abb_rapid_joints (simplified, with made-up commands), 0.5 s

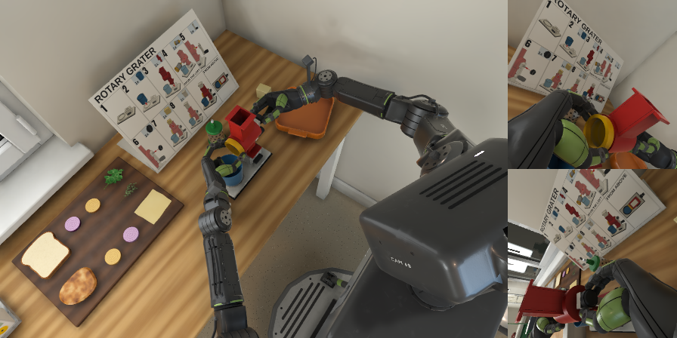R joints 23 49 -26 66 137 -56 12, 526 -287 140, 0 100 0, 93 0 -38, 27, tips 15 25 124, 24 68 126, 6 66 125, -10 43 56, -22 42 51. L joints 29 5 -46 78 58 -17 48, 529 -158 141, 0 -98 -19, -100 0 0, 51, tips 15 -12 124, 24 -77 125, 6 -78 125, -10 -43 56, -22 -42 51. Torso joints 431. Base. Camera 132 189 1003, 32 -34 -88, -80 -59 -6
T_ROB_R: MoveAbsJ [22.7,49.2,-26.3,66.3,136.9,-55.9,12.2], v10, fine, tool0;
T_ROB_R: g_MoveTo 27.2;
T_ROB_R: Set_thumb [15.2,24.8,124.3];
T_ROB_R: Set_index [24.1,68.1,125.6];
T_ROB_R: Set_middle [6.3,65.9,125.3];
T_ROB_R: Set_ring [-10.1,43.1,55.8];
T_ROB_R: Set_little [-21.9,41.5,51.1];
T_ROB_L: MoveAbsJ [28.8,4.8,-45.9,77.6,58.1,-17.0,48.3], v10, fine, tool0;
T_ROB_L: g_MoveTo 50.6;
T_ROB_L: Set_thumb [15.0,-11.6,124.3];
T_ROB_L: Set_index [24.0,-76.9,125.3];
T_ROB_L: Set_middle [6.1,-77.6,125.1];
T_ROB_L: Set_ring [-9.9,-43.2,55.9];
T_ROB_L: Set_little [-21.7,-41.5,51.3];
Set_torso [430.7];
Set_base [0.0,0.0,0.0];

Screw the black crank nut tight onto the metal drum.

T_ROB_R: MoveAbsJ [17.1,43.0,-14.5,65.2,141.1,-60.1,-9.8], v100, fine, tool0;
T_ROB_R: g_MoveTo 34.6;
T_ROB_R: Set_thumb [15.2,21.7,124.3];
T_ROB_R: Set_index [24.1,71.8,125.6];
T_ROB_R: Set_middle [6.3,72.3,125.3];
T_ROB_R: Set_ring [-10.0,41.0,64.7];
T_ROB_R: Set_little [-21.1,39.7,57.5];
T_ROB_L: MoveAbsJ [29.0,4.5,-46.4,76.8,58.5,-16.5,47.8], v10, fine, tool0;
T_ROB_L: g_MoveTo 35.8;
T_ROB_L: Set_thumb [16.7,-55.7,110.9];
T_ROB_L: Set_index [21.6,-55.2,120.4];
T_ROB_L: Set_middle [5.2,-55.7,118.3];
T_ROB_L: Set_ring [-10.2,-42.6,56.0];
T_ROB_L: Set_little [-21.2,-41.1,51.7];
